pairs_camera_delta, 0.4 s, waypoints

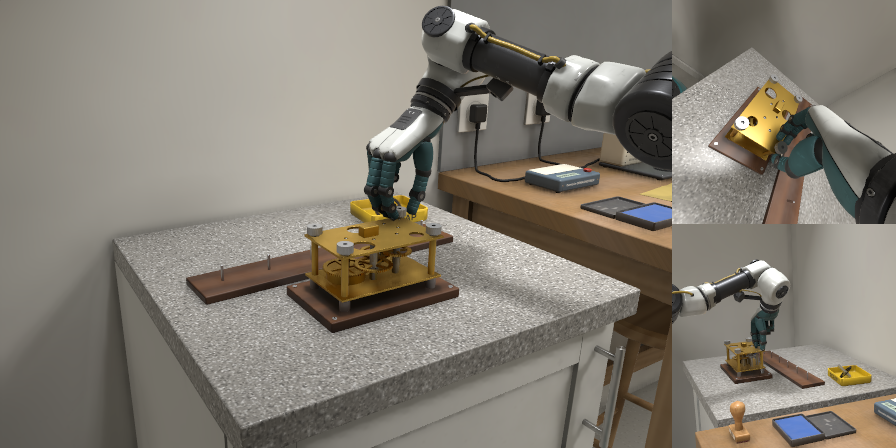R 92 -24 844, 0 95 32, -85 17 -49, 22, tips 16 29 124, 23 65 125, 7 65 125, -10 41 64, -21 40 58. Base. Camera 1227, 0 -95 -32

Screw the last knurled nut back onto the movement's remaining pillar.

position x=-2 y=-1 z=+1 rotation rx=+0.4 ry=-22.3 rz=-7.8 grip=-11 thumb thumb_x=-1 thumb_y=+5 thumb_z=+0 index index_x=+1 index_y=-6 index_z=+1 middle middle_x=+0 middle_y=-6 middle_z=+0 ring ring_x=+0 ring_y=+0 ring_z=+1 little little_x=+0 little_y=+0 little_z=+1 | base forward=+0 left=+0 turn_left=+0.0
